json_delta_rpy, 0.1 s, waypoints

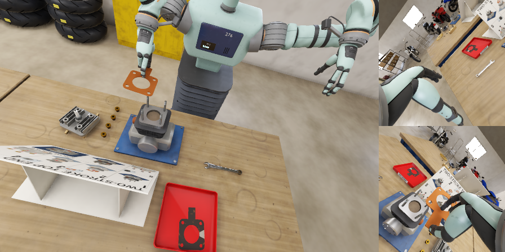R 447 -240 309, 0 0 -100, 100 0 0, 25, tips 14 16 102, 15 69 102, 6 38 53. L 391 324 398, 0 1 -100, -100 0 0, 81, tips 13 10 103, 18 -89 104, 3 -90 105. Base. Camera 898 -105 665, -60 8 -79, -14 97 20

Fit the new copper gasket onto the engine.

{"right": {"position": {"x": 1.1, "y": 6.2, "z": 2.0}, "rotation": {"roll": -0.3, "pitch": -0.1, "yaw": 0.0}, "grip": 0.13, "thumb": {"thumb_x": 1.0, "thumb_y": 18.8, "thumb_z": -8.0}, "index": {"index_x": 0.9, "index_y": -24.9, "index_z": -7.9}, "middle": {"middle_x": 0.0, "middle_y": 0.0, "middle_z": -0.1}}, "left": {"position": {"x": 0.8, "y": 8.2, "z": -2.0}, "rotation": {"roll": -0.2, "pitch": 0.0, "yaw": 0.0}}, "base": {"forward": 0.2, "left": 0.8, "turn_left": 0.0}}
